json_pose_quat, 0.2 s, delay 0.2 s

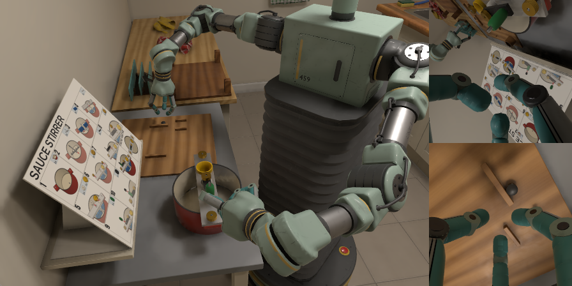R 271 -563 102, 6 -12 -99, -94 32 -9, 29, tips 0 -23 147, 20 11 146, -19 11 147. L 587 32 257, -28 -84 -47, 39 35 -85, 10, tips 0 0 147, 16 -10 108, -16 -10 108. Base. Camera 926 350 788, -57 -54 -62, -67 74 -3
{"right": {"position": [0.271, -0.563, 0.102], "rotation": [0.011, 0.580, -0.812, 0.065], "gripper": 0.029, "thumb": [0.000, -0.023, 0.147], "index": [0.020, 0.011, 0.146], "middle": [-0.019, 0.011, 0.147]}, "left": {"position": [0.587, 0.032, 0.257], "rotation": [0.015, -0.247, -0.820, 0.515], "gripper": 0.010, "thumb": [0.000, 0.000, 0.147], "index": [0.016, -0.010, 0.108], "middle": [-0.016, -0.010, 0.108]}, "base": [0.000, 0.000, 0.000]}

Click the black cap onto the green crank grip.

{"right": {"position": [0.252, -0.602, 0.051], "rotation": [-0.003, 0.622, -0.783, 0.001], "gripper": 0.030}, "left": {"thumb": [0.000, 0.000, 0.146]}}
